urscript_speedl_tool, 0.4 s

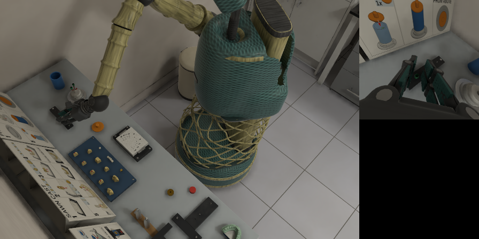R -487 1307 897, -79 61 5, 7 0 100, 22. Base. Camera 1361, 3 82 57, 100 -3 0

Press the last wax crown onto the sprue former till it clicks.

speedl(in_tool([-0.012, 0.001, 0.007, 0.00, 0.00, 0.00]), a=5)
rq_move(204)
set_base([0.000, 0.000, 0.000])
